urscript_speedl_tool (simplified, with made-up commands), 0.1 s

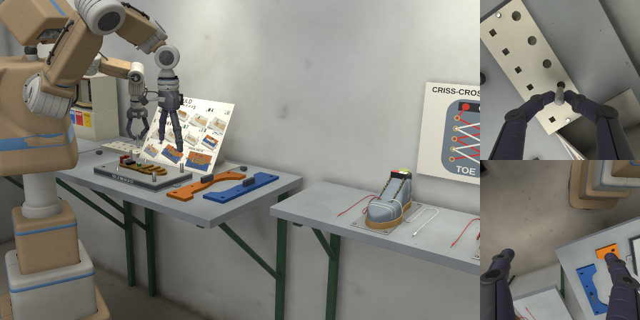R -196 338 1363, 0 100 0, -47 0 88, 126, tips 0 -74 146, 0 74 147. L -461 520 2180, -7 98 20, 93 -1 38, 9, tips 0 13 146, 0 -13 146. Base. Camera 593, 0 28 96, 100 0 0

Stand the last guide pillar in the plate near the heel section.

right: speedl(in_tool([0.004, 0.000, -0.001, 0.00, 0.00, 0.00]), a=5)
right: rq_move(0)
right: set_thumb([0.000, 0.000, 0.000])
right: set_index([0.000, 0.000, 0.000])
left: speedl(in_tool([-0.153, -0.084, -0.131, 0.00, 0.00, 0.00]), a=5)
left: rq_move(255)
left: set_thumb([0.000, 0.000, 0.000])
left: set_index([0.000, 0.000, 0.000])
set_base([0.000, 0.000, 0.00])
